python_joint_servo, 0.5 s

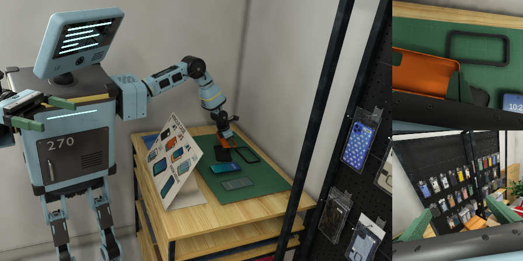R joints 83 32 -23 128 -124 75 33, 451 -103 567, 74 67 -7, 67 -74 -3, 110. L joints 7 116 -80 90 5 -1 -22, 89 815 64, 11 44 -89, 94 -34 -5, 1. Torso joints 501. Base. Camera 1180 -206 884, -73 52 -45, 55 83 6
right.servo_j([1.443, 0.551, -0.404, 2.232, -2.159, 1.309, 0.584])
right.gripper.move(0.110)
left.servo_j([0.129, 2.022, -1.398, 1.573, 0.082, -0.019, -0.383])
left.gripper.move(0.001)
torso.move(0.501)
base.move(0.000, 0.000, 0.000)

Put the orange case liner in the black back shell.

left.servo_j([0.036, 2.096, -1.260, 1.893, 0.041, -0.269, -0.447])
left.gripper.move(0.000)
